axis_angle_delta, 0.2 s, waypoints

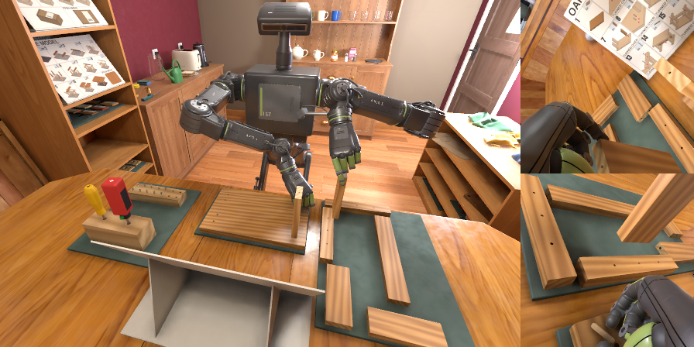R 349 145 801, -9 9 -99, 71 71 0, 7, tips 18 31 107, 18 62 108, 6 43 74, -10 40 66, -21 39 60. L 426 246 1000, -1 29 -96, -100 -1 0, 37, tips 15 -10 125, 15 -82 125, 6 -44 67, -10 -41 59, -22 -41 54. Base. Camera 1055 164 1397, -81 -20 -56, -24 97 0

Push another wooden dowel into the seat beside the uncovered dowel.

right position: 0.0 0.0 0.0; gripper: 0.7; thumb: 0.0 0.0 0.1; index: 0.1 0.0 0.0; middle: 0.0 0.0 0.0; ring: 0.0 0.0 0.0; little: 0.1 0.0 -0.1
left position: 0.0 0.0 0.0; gripper: 2.3; thumb: 0.0 -0.5 0.0; index: 0.1 0.6 0.0; middle: 0.0 0.0 0.0; ring: 0.0 0.0 0.0; little: 0.0 0.0 0.0
base: 0.0 0.0 0.0
